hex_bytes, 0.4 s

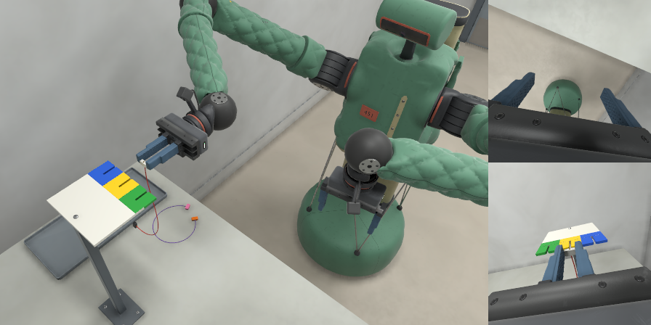R -186 567 555, -65 0 -76, -76 0 65, 19. L 246 726 536, 0 100 0, -85 0 53, 110. Camera 983, 1 72 70, 100 -2 0

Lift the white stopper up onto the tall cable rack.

8007FF800800800800E878007FF800800800800000
